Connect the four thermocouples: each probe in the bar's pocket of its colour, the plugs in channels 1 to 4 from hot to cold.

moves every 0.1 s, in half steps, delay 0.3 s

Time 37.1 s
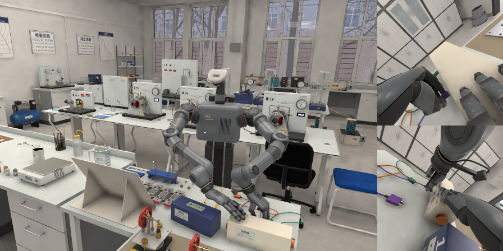C515 R545678514515598489581481445028t558603574i533643597m506652603r478644597e476614607 L583683513500600501412499547007t516466623i525442624m506442624r486457557e622612585

R498502498m500503494 L495500493
Rm500500501 Lt506476490
Rm500498504 Lt504481494i499509497m500509496
R498504498m500497504 L497500495496500501500t501494498i500503499m500503499
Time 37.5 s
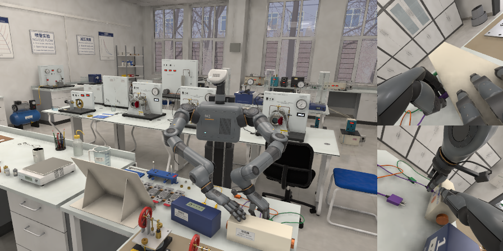C515 R545679515515598490581482445029t558603574i533643597m506654600r478644597e476614607 L583683512500600502411499547007t515466623i524442624m506442624r486457557e621612585

R498508498m500498502 L498500500489500504500t500501500i500499500m500499500
R498508500 L504504513483498505500t500501500i500499500m500499500
R496508499 L510510526479494506500t500501500i500498500m500498500
R496508499 L510508522485496505500t500502500i500498500m500498500
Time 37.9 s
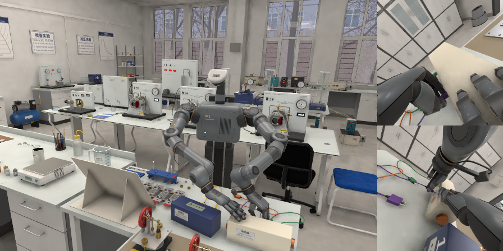C515 R545679514515598490582482445029t558603574i533643597m506654600r478644597e477614607 L583683512500600500411500546008t516466623i525442624m506442624r486457557e622612585

R500506500 L508502510
Rm500498503r500499501
Lm500498500r500501502
L498502500
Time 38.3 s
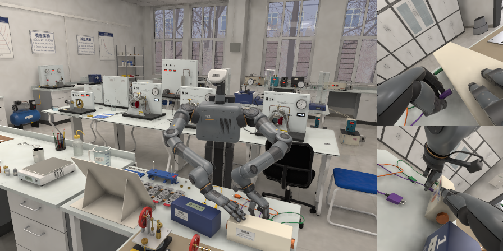C515 R544679514515598489582481445030t558603574i533643596m506655599r478645596e476615607 L584684516496599487410502544013t516468623i525439624m506440625r486457557e629613588

Ri500499501m500496505 Lr500501505
Lt501500500i500499500r500502506
Rm500496505r500499501 L500502498r500502506
Rm500496505 Lr500501505
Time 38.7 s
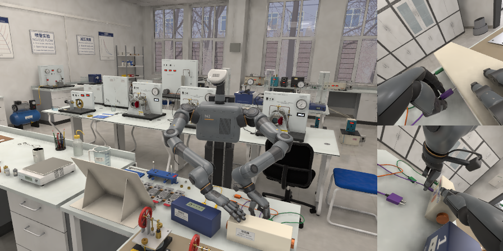C515 R544680514516598489581481445030t558603574i533643596m506655599r478645596e476615607 L584684516496599487410502544015t516470623i525438624m506438625r487458558e630613588

L500502500
Rm500496505
Lr500500501
R498512502m500497504 Lt500495500i500504500m500505500
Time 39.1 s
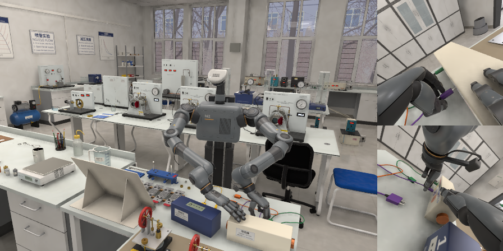C515 R545679514516598489581481445029t558603574i533643597m506654600r478644597e476615607 L584684516496599487410502544016t516470623i525437624m506437625r487460565e630613588

R497520504m500497503
R495534503 Li500504500m500505500
R493550505m500494506r500499501e516510503 Lt500501500i500499500m500505500
R490564508 L499502494500498500500i500500499m500505500
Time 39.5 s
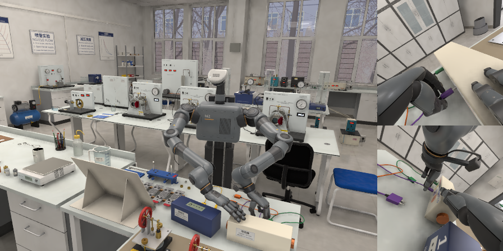C515 R544680514517598488581480445030t558603574i533643596m506655599r478645596e476616608 L584684516496599487410502544011t516467624i525440625m506441625r487460567e630613589

R488572508r500498503 L497504485m500505500
R490570510i499496505m500492510r500498503 L494506479m500506500
R492562513i499493509m500489513r501495506 L490506476t501492498i500501500m500503498
R491556515i499491512m500487515 L488506476t503479493i499508498m500509494r500500498
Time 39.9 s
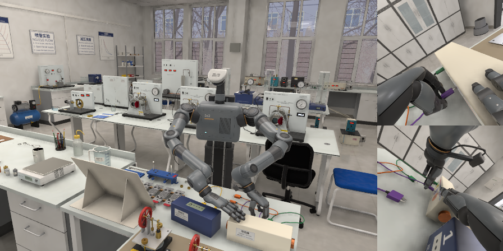C515 R544684514521596483580473446035t558603574i534648589m506660593r477650590e477619609 L584684516496599486410502543010t516469624i525440624m506446625r487460567e629613588

R493554517i499490514m500486517r501492510 L487502471t505467486i499514495m500514490r500500497
R494554519i498489515m500484518r501491512 L483500469t506465484i499515494m500517490
R494556519i499489514r501491513 L480500464m500517490r500500497
R494556519517496519500i498488515m500483518r501490514 L485502469t506466484r500500497
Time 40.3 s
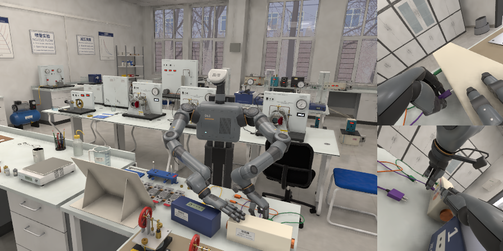C515 R544685515522596482579471445036t558603574i534650587m506661591r477651588e476620610 L583684514496599488410502543006t515467623i525442624m506446625r487460566e626613587

Rm500482519r501488515 Li499514494m500518490
R494544511m500480521r502484518 L489500480r500500497
R493526505i498487516m500479522r502484519 L491500482
R496498499i498486516m500478522r502484518 L492500486
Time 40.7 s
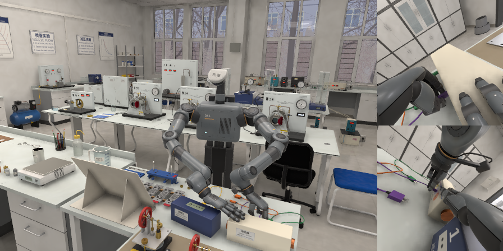C515 R545684516522596483577472443035t558603574i534649588m506660591r477651589e474620610 L582684512497599488410502543005t515465623i524442624m506446625r487460562e623613586

R497466493i498486515m500480520r502484516 L496500491r500499497
R497462493i498487511m500483516r502486513e507458483 L495500493
R497480495i499494504m500489510r501491507 L495500493e502506502
R500496498505498505500i501506495r499506495 L495500493
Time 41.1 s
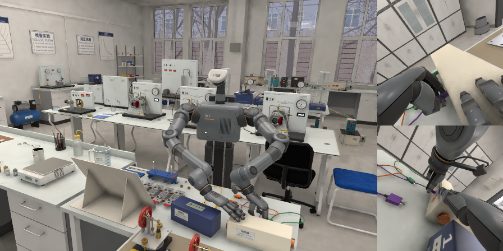C515 R545680515519597486579476444026t558603574i533640599m506651602r478642600e474618609 L582684512496599487410502543005t515465623i524442624m506446625r487460559e624613586

R502504498i501509492m500495504r499512489 L497500493t506466484i499516494r500498499
Ri501508492m500501500r499512488
Ri501505494m500503498r499506494
Rm500504497r500503497 L498502498500500500500 B500500500
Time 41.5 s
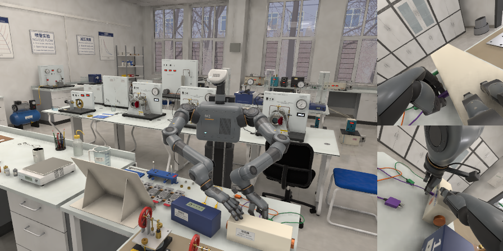C515 R544675514515598489581481444018t558603574i532636604m506640613r479635607e474613607 L582684512496599487410502543005t516465623i525442624m506446625r487459557e625614587

Rm500505496r500501499
Rm500505496
Rm500504496
Rm500506494r500499500 L500500500500500500500
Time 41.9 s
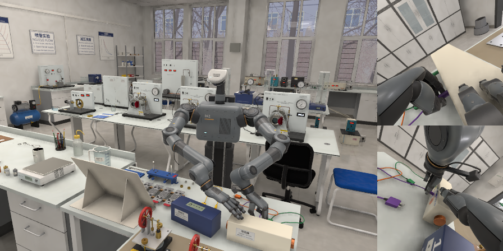C515 R544676514515598490581482444023t558603574i533642596m506643611r478645597e475612607 L582684512496599487410502543005t516465623i525442624m506446625r486457556e625614587

Rm500506494
Rr500499500
Rr500504495
L500500500
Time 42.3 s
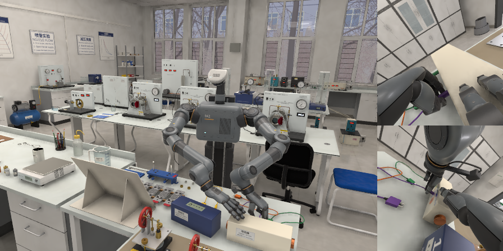C515 R544676514515598490581482444027t558603574i533643596m506651604r479640602e475612607 L582684512496599487410502543004t516465623i525442624m506446625r486457556e625614587

hold
hold
hold
R488494510 Lm500519489
R474488520 Lt504474489i499512496m500513493r500501502
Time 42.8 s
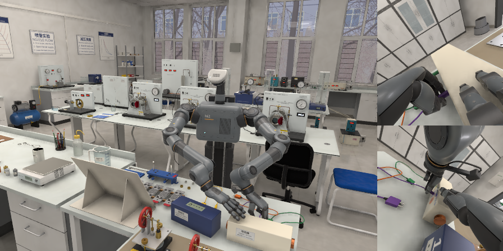C515 R544676514515598490581482444028t558603574i533643596m506653602r478641601e475612607 L582684512496599487410502543004t516465623i525442624m506446625r486457556e626614587

R461484527 Lt502492497i500501499m500499498r500503506
R458484531 Lt501506500i501493500m500489499r500501507
R472488519 L500500500500502500500t501509500i501491500m500487499r500502508e501480494
R493496507r500499500 Lt500510501i501492500m500487500e496458487
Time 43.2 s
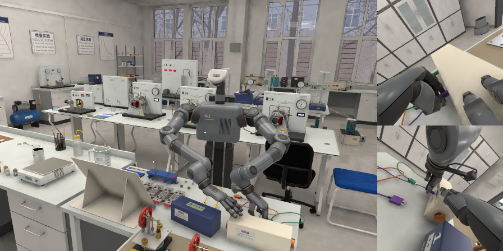C515 R539674518515598490581482444028t558603574i533643596m506653602r478641601e467611609 L582684512496599487410502543005t516465623i525441624m506445625r487458558e626614587

Rr500503496 Lt500506501i500496501m500494501e491450484
Lt500502500m500499500e488452486
Lt500499500i500501500r500500501e484454487
Le484454489
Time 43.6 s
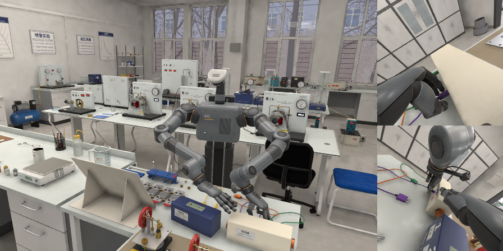C515 R536672520515598490581482444028t558603574i533643596m506653602r479640603e462610611 L582684512496599487410502544025t517474623i525432624m506432624r487460566e625609586

R498500502 L498498502m500501500e481454491
Le479458492
Le475458491
L500500500500500502500e471460491
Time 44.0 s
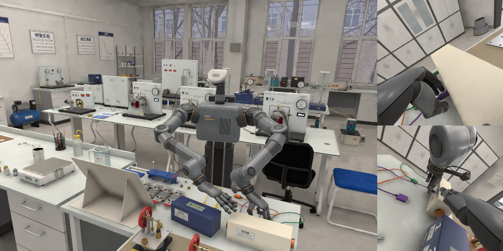C515 R535672521515598490581482444028t558603574i533643596m506653602r478641601e462611611 L582684512496599487410502544024t517474624i525433624m506432624r487460567e621597582

L500496500e474460495
R489492506 L501474504e490456500
R477490516 L502452511500504500500e515456507
R481492515 L505444529495520505500
